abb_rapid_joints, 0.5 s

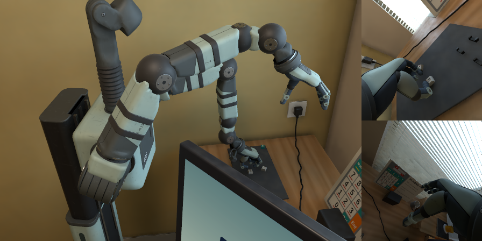R joints 155 -15 33 59 39 -54 -4, 562 15 565, 0 0 -100, 100 0 0, 81, tips 13 -10 103, 18 89 104, 3 90 105, -11 90 102. L joints 106 24 -6 107 -6 41 -9, 455 346 32, 2 -1 -100, -96 -29 -1, 11, tips 15 -23 90, 14 -56 92, 6 -36 62, -8 -34 55. Torso joints 736. Base. Camera 402 -822 1065, -16 81 -56, 99 16 -6
T_ROB_R: MoveAbsJ [155.4,-14.9,32.7,59.4,39.1,-53.7,-4.5], vmax, fine, tool0;
T_ROB_R: g_MoveTo 80.6;
T_ROB_R: Set_thumb [12.5,-10.3,103.3];
T_ROB_R: Set_index [17.8,89.0,104.3];
T_ROB_R: Set_middle [3.3,89.6,105.3];
T_ROB_R: Set_ring [-10.6,89.9,102.2];
T_ROB_L: MoveAbsJ [105.6,23.7,-5.6,107.4,-5.8,40.7,-9.4], vmax, fine, tool0;
T_ROB_L: g_MoveTo 10.9;
T_ROB_L: Set_thumb [14.5,-22.6,90.1];
T_ROB_L: Set_index [14.4,-56.0,91.8];
T_ROB_L: Set_middle [5.6,-36.3,61.8];
T_ROB_L: Set_ring [-8.2,-33.7,55.3];
Set_torso [736.3];
Set_base [0.0,0.0,0.0];

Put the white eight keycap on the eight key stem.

T_ROB_R: MoveAbsJ [155.4,-14.9,32.7,59.3,39.1,-53.7,-4.5], vmax, fine, tool0;
T_ROB_L: MoveAbsJ [104.3,23.6,-5.6,106.0,-6.6,40.3,-10.0], vmax, fine, tool0;
T_ROB_L: g_MoveTo 11.1;
T_ROB_L: Set_thumb [14.5,-22.6,90.0];
T_ROB_L: Set_index [15.1,-56.3,91.8];
T_ROB_L: Set_middle [5.6,-36.4,61.4];
T_ROB_L: Set_ring [-8.2,-33.8,55.0];
